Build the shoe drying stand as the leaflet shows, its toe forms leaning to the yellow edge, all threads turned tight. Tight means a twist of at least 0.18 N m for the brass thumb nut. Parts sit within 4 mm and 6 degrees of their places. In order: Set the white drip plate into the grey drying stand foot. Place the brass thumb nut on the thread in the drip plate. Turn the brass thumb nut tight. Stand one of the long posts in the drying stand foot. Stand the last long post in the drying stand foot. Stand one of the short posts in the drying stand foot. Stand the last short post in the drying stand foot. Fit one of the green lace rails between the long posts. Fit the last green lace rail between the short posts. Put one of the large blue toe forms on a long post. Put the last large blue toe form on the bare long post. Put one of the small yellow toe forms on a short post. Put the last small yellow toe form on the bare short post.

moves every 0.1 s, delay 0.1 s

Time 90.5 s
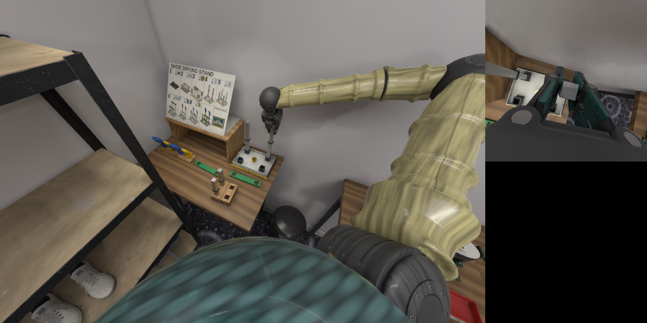C549 R537626416521588542590500456019e633543349 E475548

R500505499
R499505499
R499505499
R499505500
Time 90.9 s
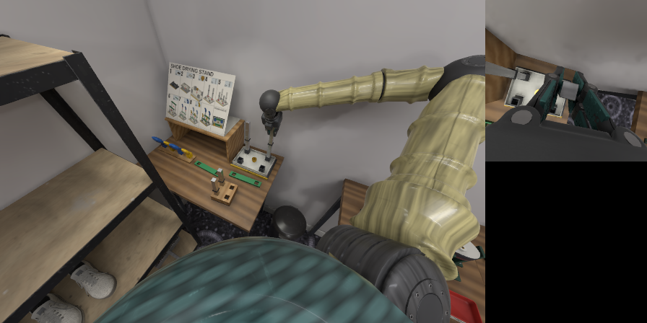C549 R538629415521588542590500456019e633543350 E475548

R500505500
R500504499
R499505499
R499505499
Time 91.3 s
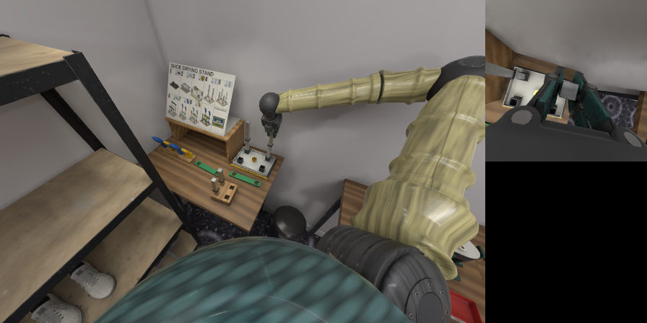C549 R538632415521588542590500456019e633544350 E475548

R499505500
R499504500
R500504499
R500504499
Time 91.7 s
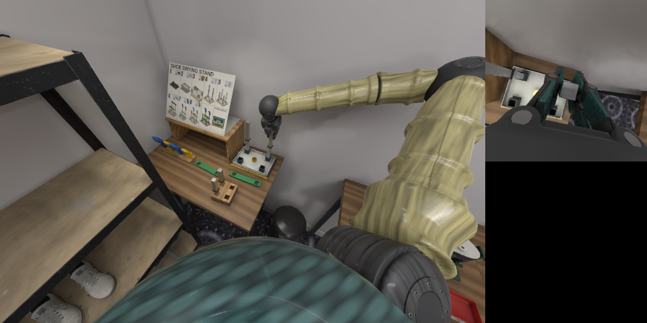C549 R537634416521588542590500456019e632545351 E475548

R499503499
hold
hold
R500500500500500500500
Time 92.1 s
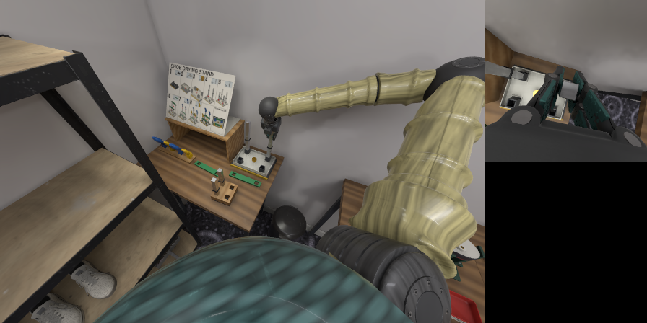C549 R537635416521588543590500456019e632545352 E475548

hold
hold
hold
hold
hold
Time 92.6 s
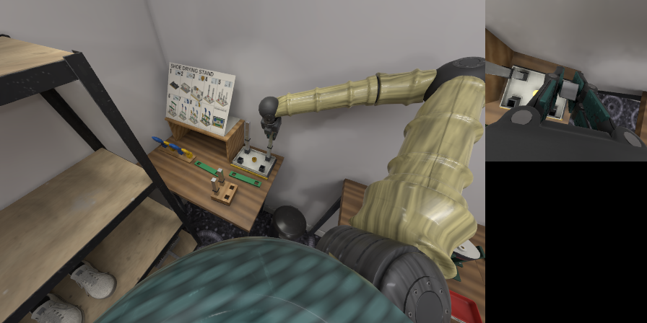C549 R538635415521588543590500456019e632545351 E475548

R499500500500500500519
hold
hold
hold
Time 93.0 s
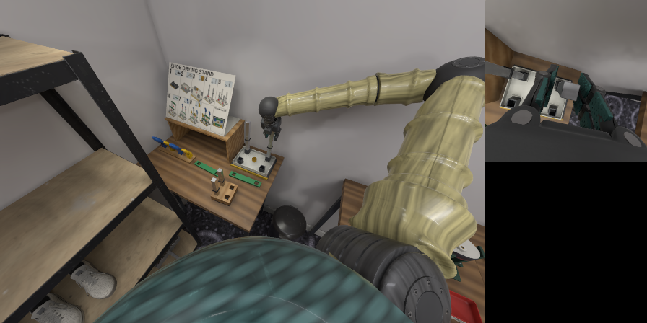C549 R537635415521588542590500456038e632545351 E475548

hold
hold
hold
hold
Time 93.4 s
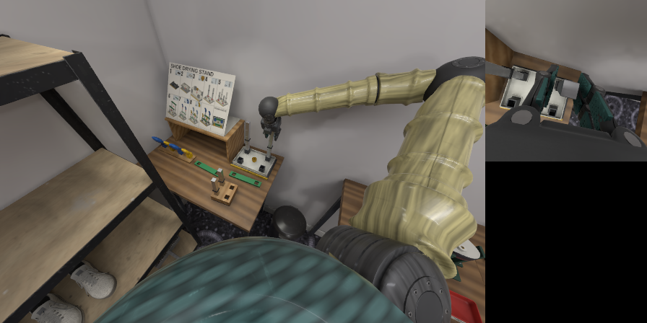C549 R537635416521588543590500456038e632545351 E475548

hold
hold
hold
hold
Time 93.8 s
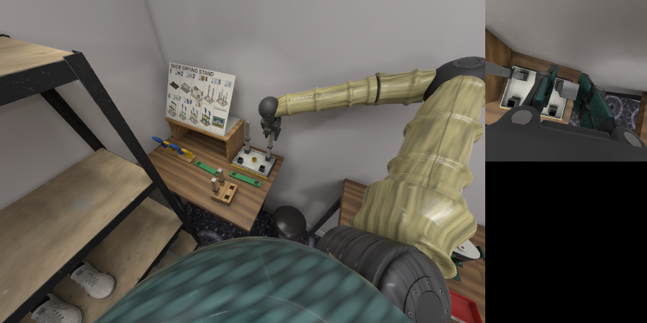C549 R537635416521588543590500456038e632545351 E475548

hold
hold
hold
hold
hold
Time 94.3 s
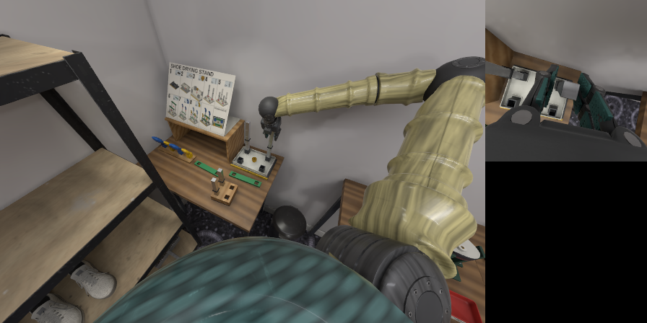C549 R537635416521588543590500456038e632545351 E475548

hold
hold
R498490496
R497479493
R495472490
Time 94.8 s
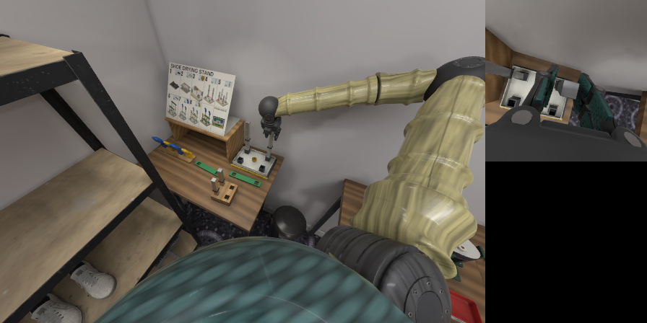C549 R537634415521588542590500456038e632544351 E475548

R493470488
R486471484
R479475478
R469484472499499500500
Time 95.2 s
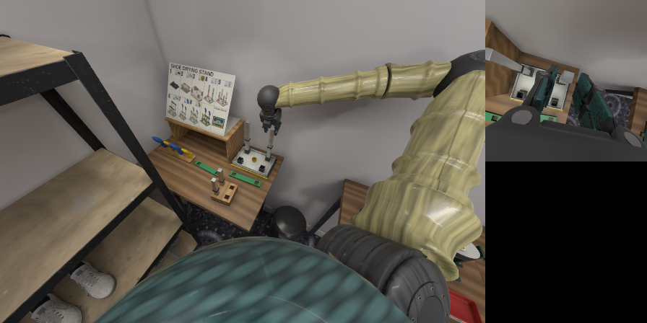C549 R534621410521588543590500456038e632540349 E475548

R462494469500499500504
R459502468500499500500
R459506469499499500500e464484520
R459508469499498500500e460487521
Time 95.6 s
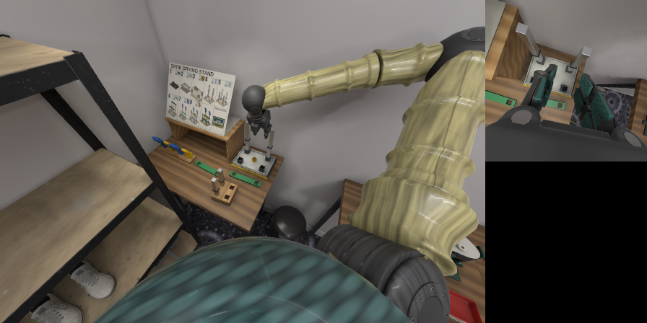C549 R519617396520588543591500458042e621531355 E475548

R459508469
R459509469500498500500
R458510469
R459511469499498501500
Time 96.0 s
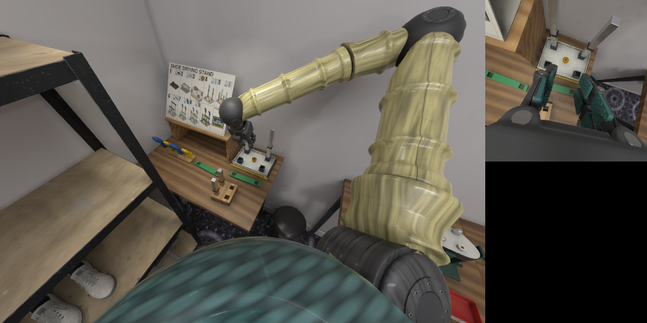C549 R501621382520588544592499460042e601524363 E475548

R460512470e450496516
R460515472e447500516
R460518474500498500500e445503515
R465522478
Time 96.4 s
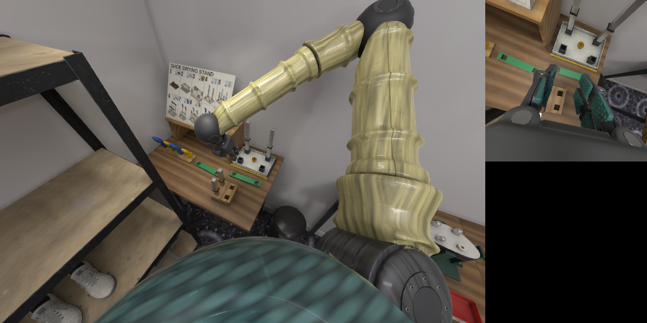C549 R484627369518588543592500462042e577521371 E475548

R472524482
R483523491
R492519498499499501500
R498511500
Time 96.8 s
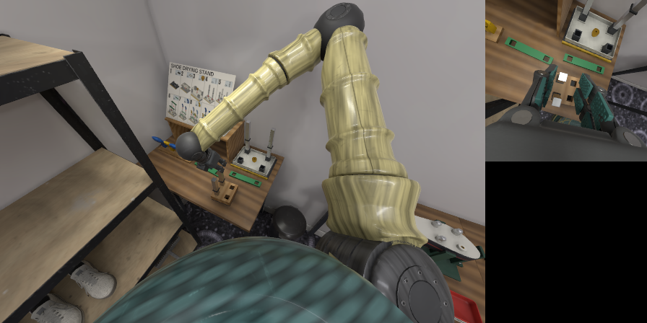C549 R472636361518588544593499463042e557525375 E475548

hold
hold
hold
hold
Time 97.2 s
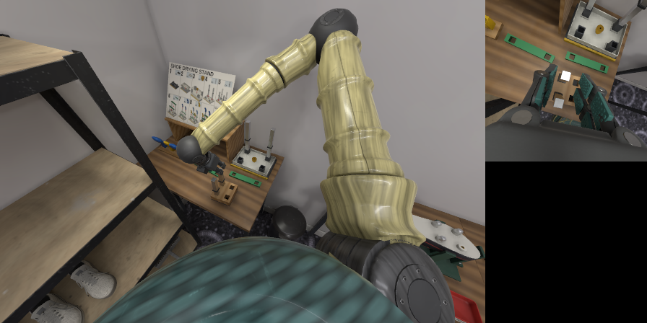C549 R471639361517589543593500464042e556527376 E475548

hold
hold
hold
R500500500
hold
